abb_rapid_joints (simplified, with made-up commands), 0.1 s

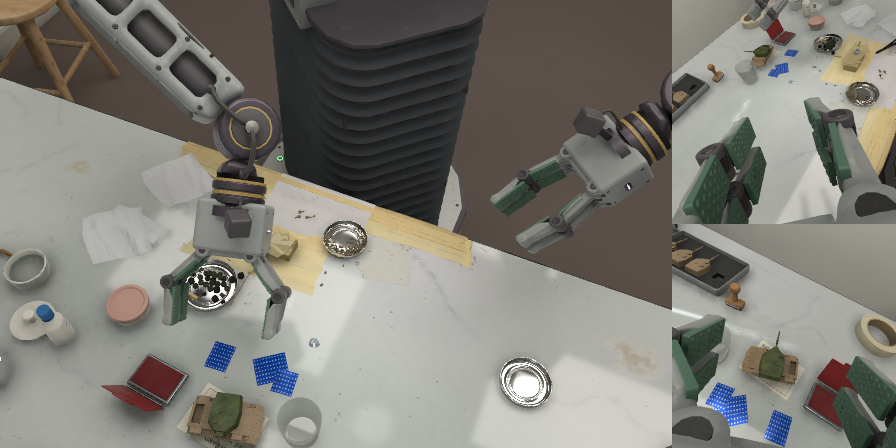R joints -29 128 10 122 41 -54 112, 616 -443 153, 70 -40 -60, -50 -87 0, 104. L joints 125 15 -144 83 -156 -44 -97, 633 -59 200, -1 -80 -59, -100 1 2, 49. Torso joints 219. Camera 976 -438 815, -55 21 -81, 36 93 0
T_ROB_R: MoveAbsJ [-29.1,127.6,9.8,121.7,41.1,-54.0,111.7], v10, fine, tool0;
T_ROB_R: g_MoveTo 104.2;
T_ROB_L: MoveAbsJ [125.4,15.0,-144.2,83.3,-156.4,-44.0,-97.2], v10, fine, tool0;
T_ROB_L: g_MoveTo 48.6;
Set_torso [219.0];

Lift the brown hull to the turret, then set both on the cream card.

Stop;
